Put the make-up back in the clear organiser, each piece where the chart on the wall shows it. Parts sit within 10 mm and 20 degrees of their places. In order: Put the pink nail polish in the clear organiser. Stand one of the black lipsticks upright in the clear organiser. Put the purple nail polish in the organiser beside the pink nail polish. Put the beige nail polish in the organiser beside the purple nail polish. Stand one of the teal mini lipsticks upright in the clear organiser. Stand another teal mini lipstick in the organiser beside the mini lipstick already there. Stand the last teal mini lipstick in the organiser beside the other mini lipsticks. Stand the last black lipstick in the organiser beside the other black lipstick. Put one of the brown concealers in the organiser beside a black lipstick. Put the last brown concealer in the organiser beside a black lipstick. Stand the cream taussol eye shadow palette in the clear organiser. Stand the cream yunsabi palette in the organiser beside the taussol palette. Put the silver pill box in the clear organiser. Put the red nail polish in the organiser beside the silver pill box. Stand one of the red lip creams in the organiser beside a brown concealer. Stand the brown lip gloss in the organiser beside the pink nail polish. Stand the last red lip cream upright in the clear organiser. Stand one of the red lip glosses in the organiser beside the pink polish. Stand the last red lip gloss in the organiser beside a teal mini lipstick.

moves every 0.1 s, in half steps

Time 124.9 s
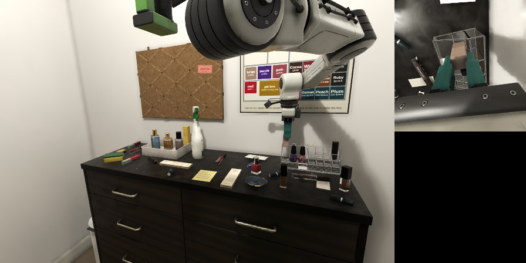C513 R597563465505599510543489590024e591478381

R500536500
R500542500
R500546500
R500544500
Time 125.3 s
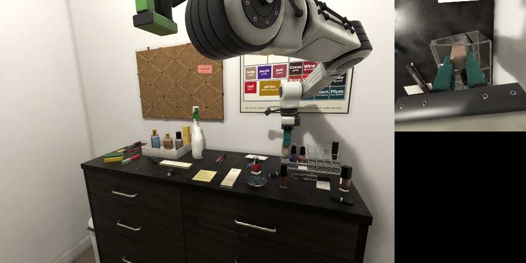C513 R597572465505599510543489590024e590483382

R500542500
R500532500
R500522500
R500510500
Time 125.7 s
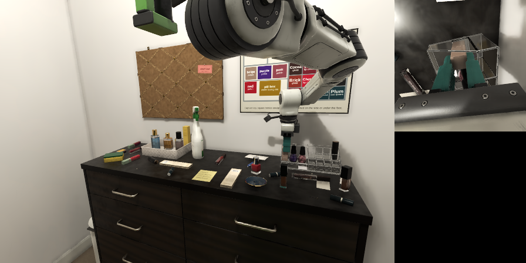C513 R597578465505599510543489590024e589488383

R500506500
R500504500500500500510
R498502499500500500504
hold
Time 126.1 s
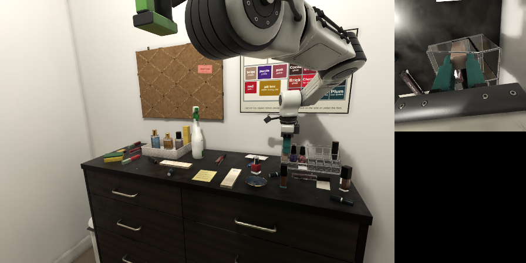C513 R597579465505599510543489590024e589489383

hold
hold
hold
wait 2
R500474500
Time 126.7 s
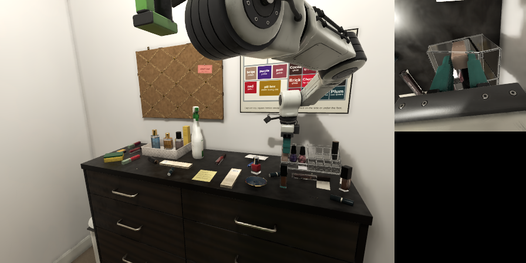C513 R597579465505599510543489590028e589489383

R500448500
R496436499500496500500
R481440497500490500509
R449450496499474502500
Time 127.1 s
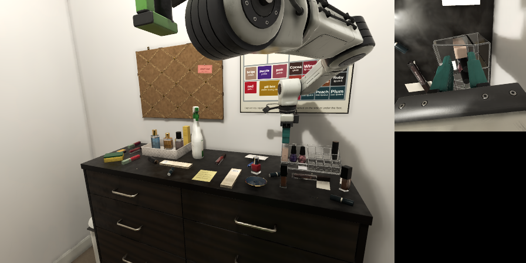C513 R595568465504599510540489591028e591481381

R416460492496456502500
R393472491496444502500
R381478489496438499500
R376486490496436499500
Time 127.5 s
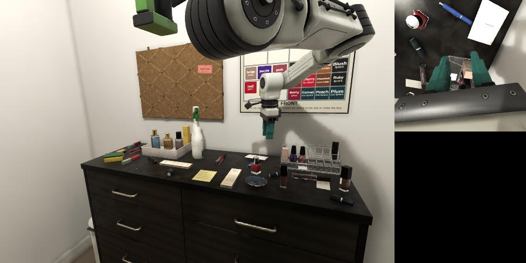C513 R571561463500600509497491600037e590475381

R373490490494436500500
R374494488494438500500
R376496490497438500500
R377498488497440500500
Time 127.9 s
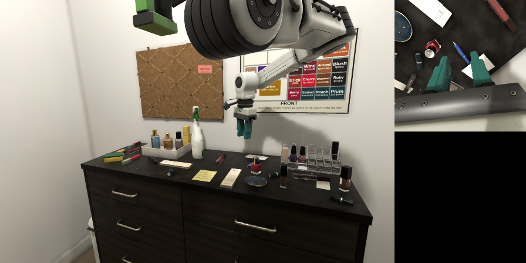C513 R544559460497600505452494588037e585473388

R377500488496442499500
R376502490497444497500
R376504490497444497500
R377506488497448497500
